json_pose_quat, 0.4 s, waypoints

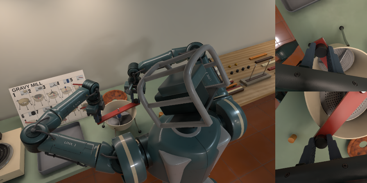R 443 20 180, 0 0 -100, 52 86 0, 26. L 405 250 180, 0 1 -100, 84 -55 0, 26. Base. Camera -297 296 925, 71 -28 -65, -39 -92 -4
{"right": {"position": [0.443, 0.020, 0.180], "rotation": [0.001, -0.268, -0.963, 0.001], "gripper": 0.026}, "left": {"position": [0.405, 0.250, 0.180], "rotation": [0.003, -0.879, -0.477, -0.002], "gripper": 0.026}, "base": [0.000, 0.000, 0.000]}

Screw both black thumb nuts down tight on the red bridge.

{"right": {"position": [0.445, 0.021, 0.179], "rotation": [-0.001, -0.625, -0.780, 0.003], "gripper": 0.017}, "left": {"position": [0.406, 0.247, 0.180], "rotation": [0.000, -0.999, -0.039, 0.002], "gripper": 0.017}}
